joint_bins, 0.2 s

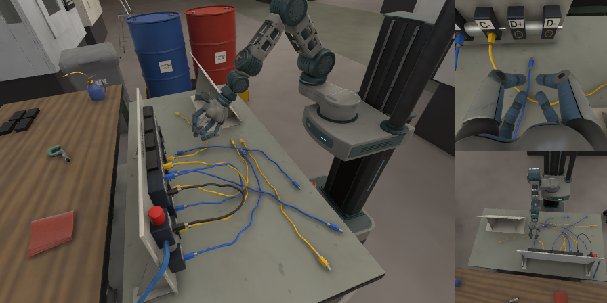R joints 80 -88 31 114 6 -6 142, 621 -124 91, 67 -1 -75, -53 -70 -47, 34, tips 0 -26 158, 26 0 158, 0 27 157, -26 0 158. Torso joints 583. Base. Camera 693 653 632, -18 -74 -65, -96 28 -6

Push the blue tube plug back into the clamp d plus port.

114 141 142 109 133 135 134 54 128 128 128 128 128 128 128 128 128 128 128 128 128 128 128 128
